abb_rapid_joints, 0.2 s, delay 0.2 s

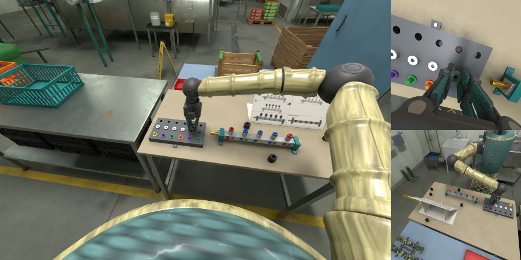R joints 99 18 75 103 96 76 -97, 666 107 45, 0 1 -100, 0 -100 -1, 17. Torso joints 641. Base. Camera 129 13 618, 66 10 -74, 15 -99 0
MoveAbsJ [99.2,18.5,74.5,103.0,95.9,75.5,-97.5], vmax, fine, tool0;
g_MoveTo 17.1;
Set_torso [641.4];
Set_base [0.0,0.0,0.0];

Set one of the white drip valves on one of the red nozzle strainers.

MoveAbsJ [101.9,27.9,75.7,108.6,97.6,78.2,-101.5], vmax, fine, tool0;
g_MoveTo 9.4;
Set_base [0.1,0.0,0.0];
